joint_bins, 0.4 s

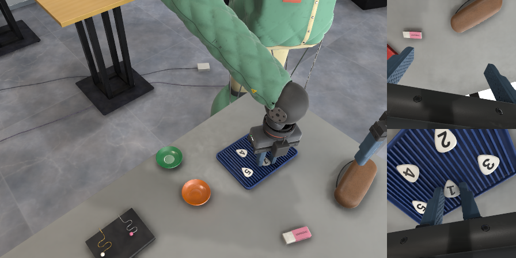R joints -48 140 36 109 114 -59 41, 741 -272 21, 0 0 -100, -12 99 0, 25. L joints 107 8 -91 65 105 -98 58, 890 -124 237, 0 0 -100, 0 100 0, 110. Torso joints 443. Camera 1151 -513 670, -63 8 -77, 11 99 1

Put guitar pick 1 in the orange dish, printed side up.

132 124 129 125 131 121 121 0 128 128 128 128 128 128 128 255 128
